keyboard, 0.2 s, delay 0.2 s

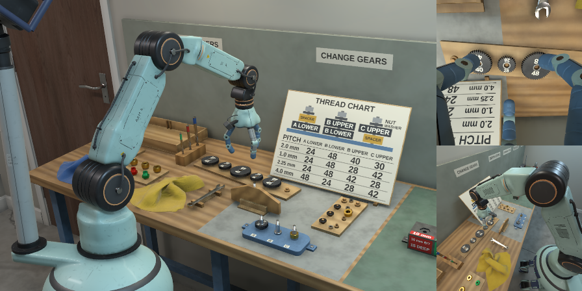R 45 723 1589, 0 100 -1, -35 1 94, 82, tips 0 -49 146, 42 24 147, -43 24 147. Base. Camera 863, -3 40 91, 100 7 0

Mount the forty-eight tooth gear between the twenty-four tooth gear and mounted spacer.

> a7 f23 w23
